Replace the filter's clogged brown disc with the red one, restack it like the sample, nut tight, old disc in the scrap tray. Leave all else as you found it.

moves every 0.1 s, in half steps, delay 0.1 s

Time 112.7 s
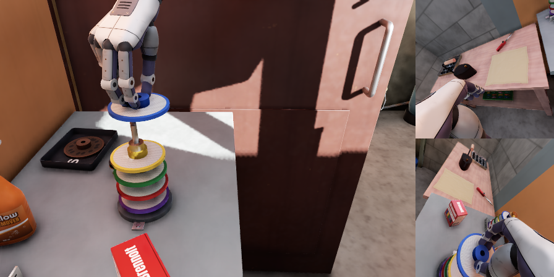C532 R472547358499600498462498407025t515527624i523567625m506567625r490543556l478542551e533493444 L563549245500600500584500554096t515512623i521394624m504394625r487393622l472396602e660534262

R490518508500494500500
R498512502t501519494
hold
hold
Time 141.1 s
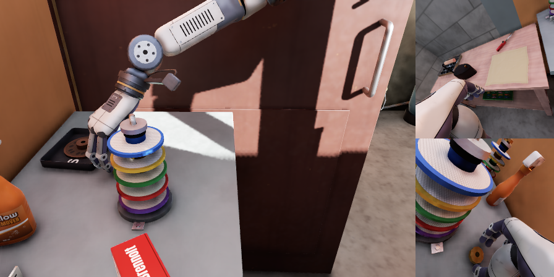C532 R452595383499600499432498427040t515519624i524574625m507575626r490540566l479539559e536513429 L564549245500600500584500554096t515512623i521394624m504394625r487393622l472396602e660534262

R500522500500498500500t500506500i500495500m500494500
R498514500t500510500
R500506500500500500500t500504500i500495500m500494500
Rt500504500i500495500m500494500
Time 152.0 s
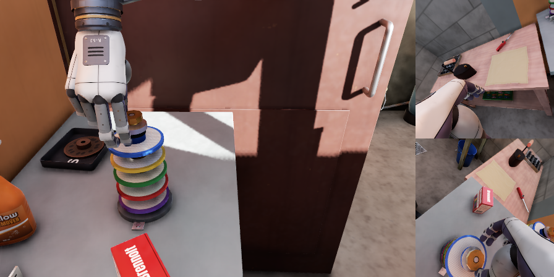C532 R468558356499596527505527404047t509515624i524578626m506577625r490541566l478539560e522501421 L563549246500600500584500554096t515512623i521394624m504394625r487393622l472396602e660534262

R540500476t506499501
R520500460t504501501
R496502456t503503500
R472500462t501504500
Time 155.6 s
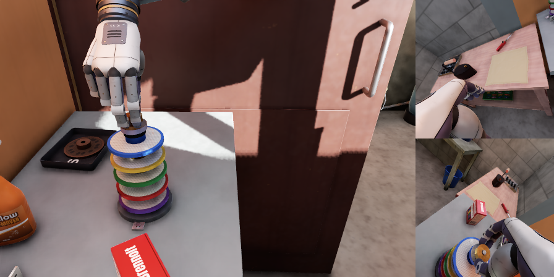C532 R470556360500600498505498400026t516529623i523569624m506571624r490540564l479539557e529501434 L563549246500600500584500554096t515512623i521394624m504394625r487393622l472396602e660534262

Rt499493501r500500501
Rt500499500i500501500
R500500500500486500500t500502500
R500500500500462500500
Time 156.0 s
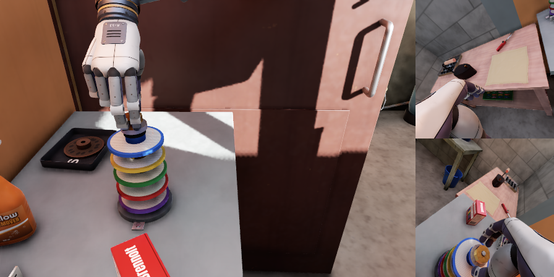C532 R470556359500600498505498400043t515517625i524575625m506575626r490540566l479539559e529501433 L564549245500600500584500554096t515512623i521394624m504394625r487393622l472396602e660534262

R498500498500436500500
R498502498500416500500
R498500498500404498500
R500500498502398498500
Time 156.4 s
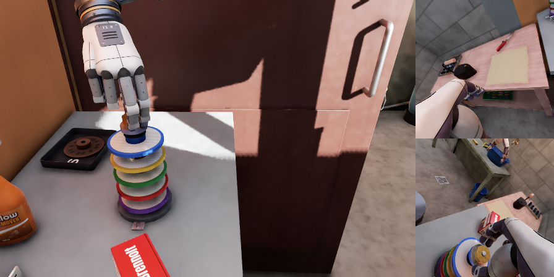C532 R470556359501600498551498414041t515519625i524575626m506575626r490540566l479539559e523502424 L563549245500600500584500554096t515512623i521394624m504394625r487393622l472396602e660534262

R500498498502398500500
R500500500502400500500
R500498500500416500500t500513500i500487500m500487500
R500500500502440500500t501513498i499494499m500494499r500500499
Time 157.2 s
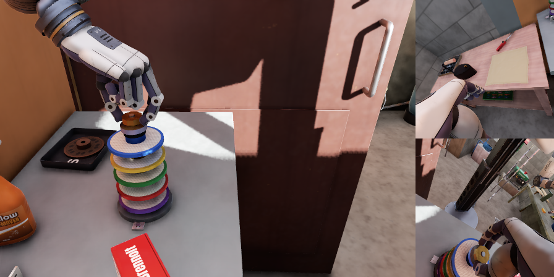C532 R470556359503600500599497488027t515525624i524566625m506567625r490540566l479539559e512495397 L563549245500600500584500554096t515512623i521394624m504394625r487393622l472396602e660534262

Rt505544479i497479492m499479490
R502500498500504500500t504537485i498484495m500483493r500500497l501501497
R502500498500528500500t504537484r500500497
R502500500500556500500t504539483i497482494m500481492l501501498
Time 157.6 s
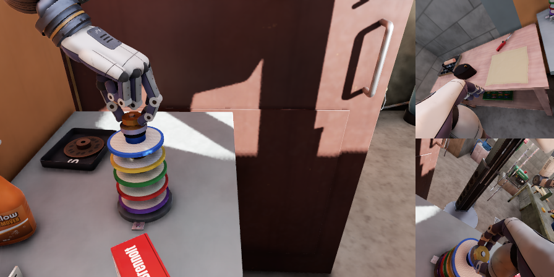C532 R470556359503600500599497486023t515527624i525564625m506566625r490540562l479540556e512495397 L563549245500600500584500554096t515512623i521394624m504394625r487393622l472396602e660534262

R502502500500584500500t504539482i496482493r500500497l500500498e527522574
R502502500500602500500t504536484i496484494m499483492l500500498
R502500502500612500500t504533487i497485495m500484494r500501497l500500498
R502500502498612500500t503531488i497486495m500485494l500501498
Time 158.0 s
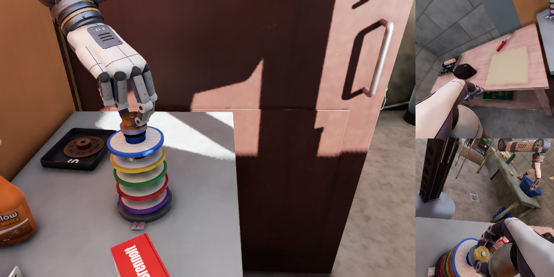C532 R470556359502600499580498440023t515527624i524564625m506566625r490540559l479540553e516499409 L563549245500600500584500554096t515512623i521394624m504394625r487393622l472396602e660534262

R502500500498614500500t503530489m501486494e563512612
R500500502500612500500t504529490i497487496r500501499
R500500502500610500500t504528490i498488496m500486494l500501499
R500500502498604502500t504527491r500501499e551492572
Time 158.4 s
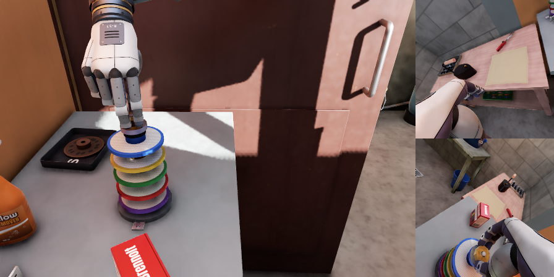C532 R470556359501600499506499400024t514527624i524564625m507567625r490541557l478541552e528502430 L564549245500600500584500554096t515512623i521394624m504394625r487393622l472396602e660534262

R502500500498602502500t505526491r500501499e558522544
R502500500498602500500t505528490i497487496e568564509
R500500502500588500500t507529490i497486496m499484494r499502499e560572486
R500500502500568500500t508529489i497486495m499484493
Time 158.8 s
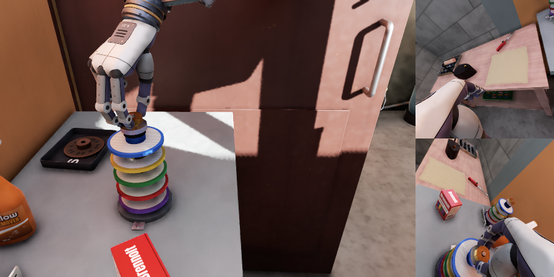C532 R470556359499600498441498420023t512528624i525565625m507567625r490542556l478542551e539506439 L563549245500600500584500554096t515512623i521394624m504394625r487393622l472396602e660534262

R500500502502548502500t508530489i497485495m499483493
R500500504500542500500t508529489
R500500504500542500500
R500500504500542500500
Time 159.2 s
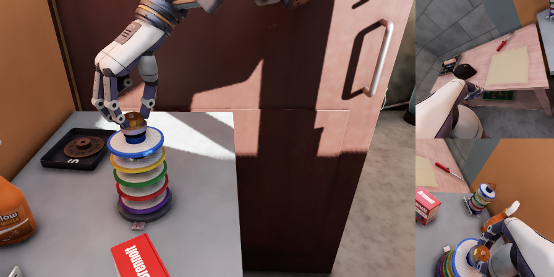C532 R470556359498600498417498444023t514528624i525565625m506567625r490543556l478542551e545515436 L563549245500600500584500554096t515512623i521394624m504394625r487393622l472396602e660534262

R500498504502540500500
R500500504502542500500
R500500504500542500500
R502500504500542500500
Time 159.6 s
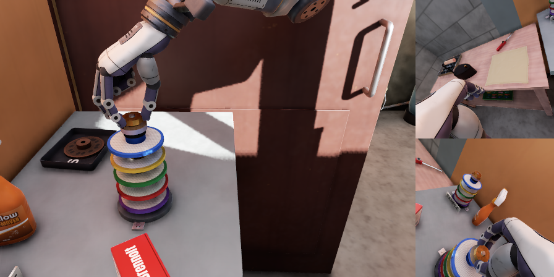C532 R470556359498600499405498470023t514528624i525565625m506567625r490543556l478542551e548521430 L563549245500600500584500554096t515512623i521394624m504394625r487393622l472396602e660534262

R502500504502540500500t509541480i495478491m499478489
R502500502502540500500t509543478i495476490m499476488
R502500504500540500500
R502498502500540500500i497475490
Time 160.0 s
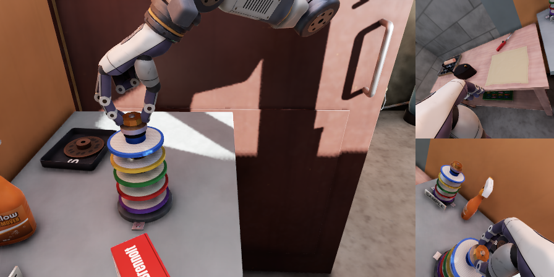C532 R470556359497600500400497497023t515528624i522566625m509567625r490543556l478542551e550526422 L563549245500600500584500554096t515512623i521394624m504394625r487393622l472396602e660534262

R502498500500540498500t509544477
R502500498500542498500
R502500500500542500500
R502500500502542500500
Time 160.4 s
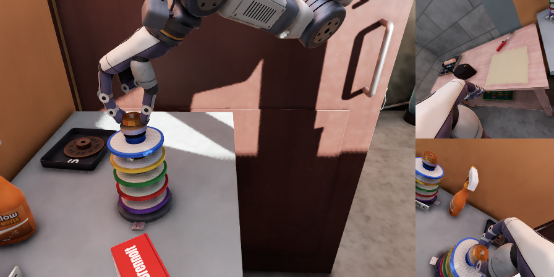C532 R470556359498600500402498521023t515528624i522566625m511566625r490543556l478542551e551530413 L563549245500600500584500554096t515512623i521394624m504394625r487393622l472396602e660534262

R502500500502540500500
R502500500500540500500
R502500500500540500500
R502498500500540500500e488500458
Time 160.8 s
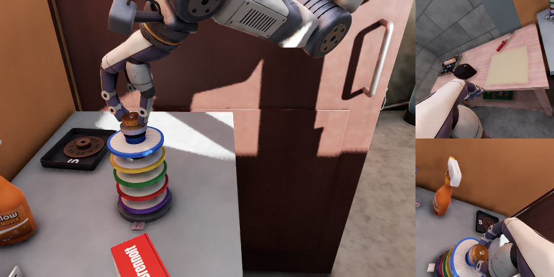C532 R470556359498600501414498551023t514528624i522566625m511566625r490543556l478542551e550532404 L563549245500600500584500554096t515512623i521394624m504394625r487393622l472396602e660534262

R502500500500538500500t512544477m494475488
R502500502500536500500
R502500502500528498500t516544476
Rm493474487
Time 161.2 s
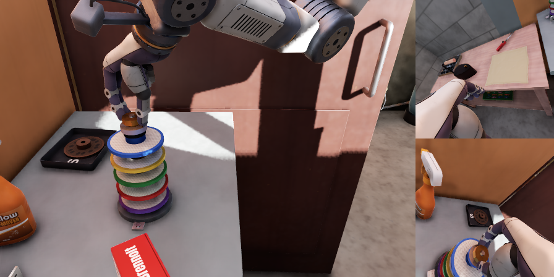C532 R470556359498600501429498570022t510528624i523565625m512566625r490543556l478542551e548532396 L563549245500600500584500554096t515512623i521394624m504394625r487393622l472396602e660534262

Rt519544476
hold
R502498502500500500500t520544476m501480490
Ri497472488m503489495
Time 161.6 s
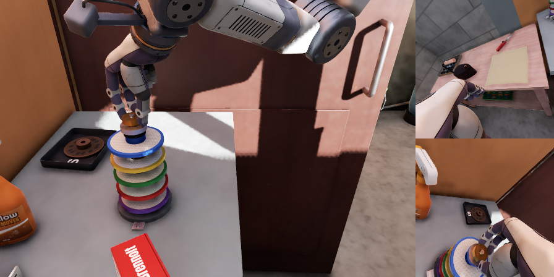C532 R470557359499600501431498572019t512529624i523567626m502559623r490543556l478542551e548532394 L564549245500600500584500554096t515512623i521394624m504394625r487393622l472396602e660534262

R496498498
hold
hold
R498500500500500500500m502487493
hold
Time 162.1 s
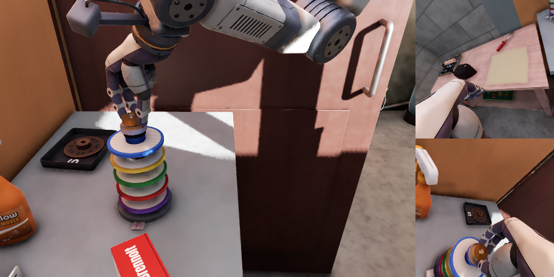C532 R470556359499600502430498572020t513529624i523568626m503560624r490543556l478542551e548532394 L564549246500600500584500554096t515512623i521394624m504394625r487393622l472396602e660534262

R496500496
Rt511542477i500470488m501492496
hold
Rt508535484i500475490m500494497
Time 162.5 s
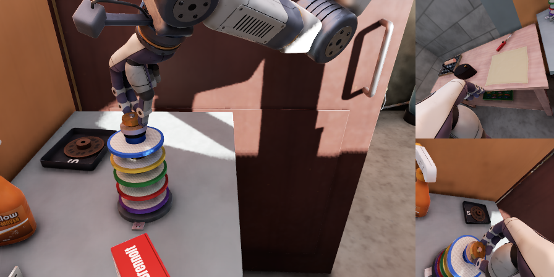C532 R472557360499600502430498572016t518531623i521568626m505556622r490543556l478542551e549532395 L564549246500600500584500554096t515512623i521394624m504394625r487393622l472396602e660534262

R488498492498492502500t503514496i499490498m499498499
R486498490498480502500t500499500i499501500m499501500
R486498490498472502500t500497500i499503500m500503500
R488498490498470502500t501496499i499505499m500505500
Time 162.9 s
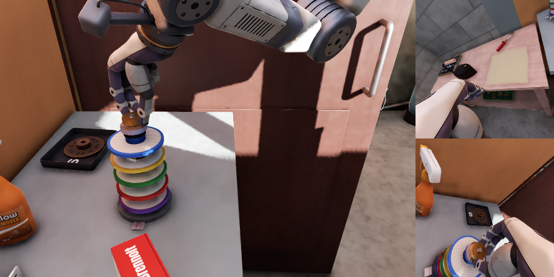C532 R471557360499600502427498568019t517529624i521568626m505556622r490543556l478542551e549532396 L564549246500600500584500554096t515512623i521394624m504394625r487393622l472396602e660534262

R492498492498478500500t500486500i500515500m501519502r500499502l500499501
Rt500485500i501513500m501523502r500498506l501498505
R496500492500496500500t499488500i503505500m502523502r500498504l500498504
Rt499497500i503498500m501507501r500499507l501498504
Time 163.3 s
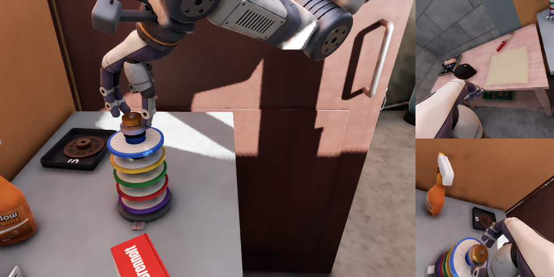C532 R470556359499600501418498557051t516514624i521583626m505577624r490542559l478540554e549532400 L563549245500600500584500555096t515512623i521394624m504394625r487393622l472396602e660534262

Rt499502501i502496500m501499501r500499505l501499504
Rt499503501m500495501r500499505l501500504
Rr500500502
R500500502r500500501
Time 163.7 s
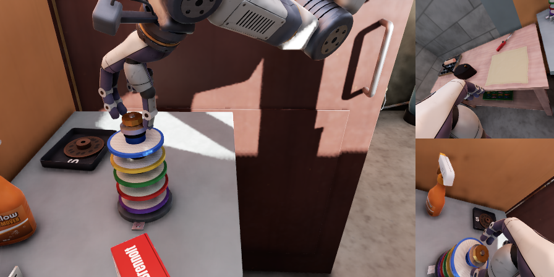C532 R470556359498600501417498556050t515514625i524579626m506580625r490540565l479539558e549532400 L564549246500600500584500554096t515512623i521394624m504394625r487393622l472396602e660534262

Rl500500501
hold
hold
R500478500
R502456500500498500500
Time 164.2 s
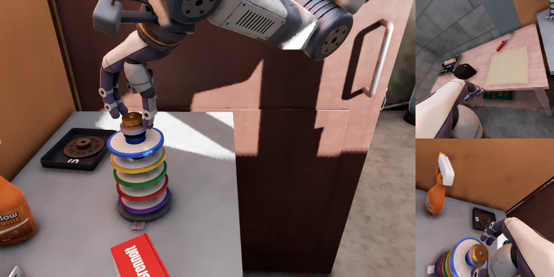C532 R470556359498600501417498556049t515515625i524579626m506579626r490540566l478539560e549532400 L563549245500600500584500554096t515512623i521394624m504394625r487393622l472396602e660534262

R508442502500486500500
R520446506500472500500
R534462510500450500500e511492570
R546480514500432500500
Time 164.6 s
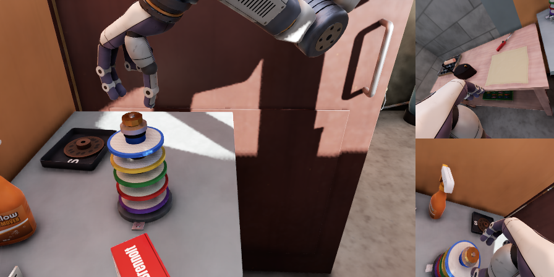C532 R472546359498600501412498548049t515515625i524579626m506579626r490540566l478539560e548531403 L563549245500600500584500554096t515512623i521394624m504394625r487393622l472396602e660534262

R554490516500416500500
R558490516500410500500
R558490514500410500500
R556490514500414500500
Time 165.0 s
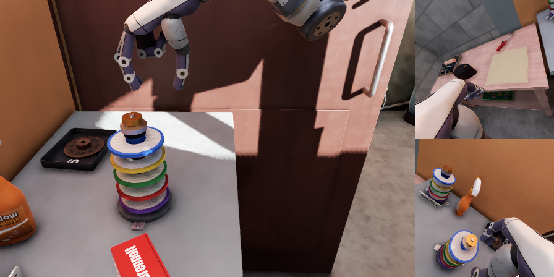C532 R482543363498600500400498496049t515515625i524579626m506579626r490540566l478539560e554527425 L563549245500600500584500554096t515512623i521394624m504394625r487393622l472396602e660534262

R544492510498430500500
R530494508498452500500
R514498504498474500500
hold
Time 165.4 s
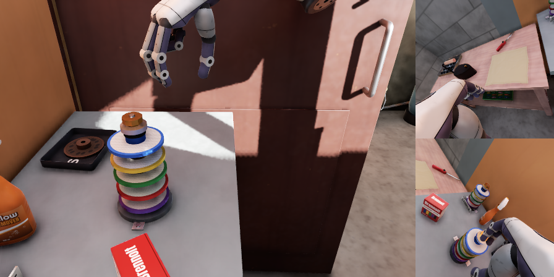C532 R491541365497600499414497449049t515515625i524579626m506579626r490540566l478539560e559517443 L564549246500600500584500554096t515512623i521394624m504394625r487393622l472396602e660534262

R500500500
R500500500
hold
hold
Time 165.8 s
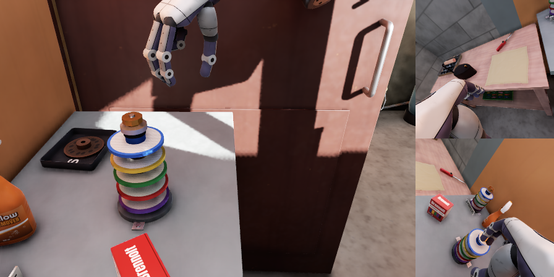C532 R492541365498600498416497445049t515515625i524579626m506579626r490540566l478539560e559516444 L563549245500600500584500554096t515512623i521394624m504394625r487393622l472396602e660534262

hold
hold
hold
hold
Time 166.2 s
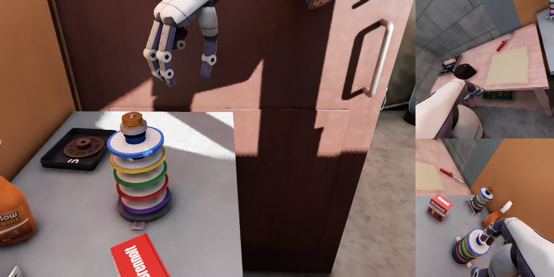C532 R492541365498600498416497445049t515515625i524579626m506579626r490540566l478539560e559516444 L563549245500600500584500554096t515512623i521394624m504394625r487393622l472396602e660534262

hold
hold
hold
hold
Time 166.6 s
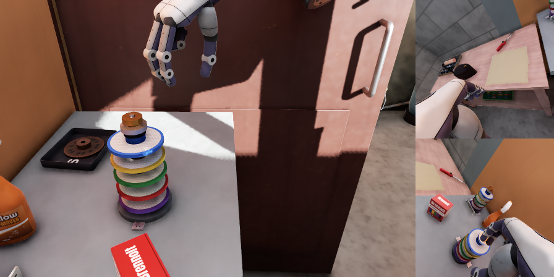C532 R492541365498600498416497446049t515515625i524579626m506579626r490540566l478539560e559516444 L563549245500600500584500554096t515512623i521394624m504394625r487393622l472396602e660534262

done
